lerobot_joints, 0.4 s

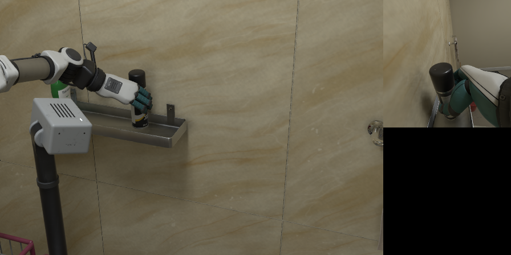R joints 46 -40 129 80 156 -47 -46, 259 639 1153, 11 67 -74, 99 -15 1, 41, tips 15 20 124, 21 75 125, 4 77 125, -12 72 122. Camera 970 -799 1944, -32 82 -48, 94 35 -1
{"j1.pos": 45.9, "j2.pos": -39.5, "j3.pos": 128.5, "j4.pos": 80.3, "j5.pos": 155.9, "j6.pos": -47.5, "j7.pos": -46.1, "grip.pos": 42, "thumb_x.pos": 15.0, "thumb_y.pos": 20.0, "thumb_z.pos": 124.1, "index_x.pos": 21.0, "index_y.pos": 74.5, "index_z.pos": 125.1, "middle_x.pos": 4.1, "middle_y.pos": 76.6, "middle_z.pos": 125.2, "ring_x.pos": -11.9, "ring_y.pos": 71.9, "ring_z.pos": 121.5}

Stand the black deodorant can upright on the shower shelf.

{"j1.pos": 46.6, "j2.pos": -40.4, "j3.pos": 129.4, "j4.pos": 80.7, "j5.pos": 156.5, "j6.pos": -46.8, "j7.pos": -46.0, "grip.pos": 27, "thumb_x.pos": 16.0, "thumb_y.pos": 43.0, "thumb_z.pos": 118.1, "index_x.pos": 20.7, "index_y.pos": 60.7, "index_z.pos": 122.2, "middle_x.pos": 4.1, "middle_y.pos": 68.6, "middle_z.pos": 123.5, "ring_x.pos": -12.0, "ring_y.pos": 69.9, "ring_z.pos": 121.6}
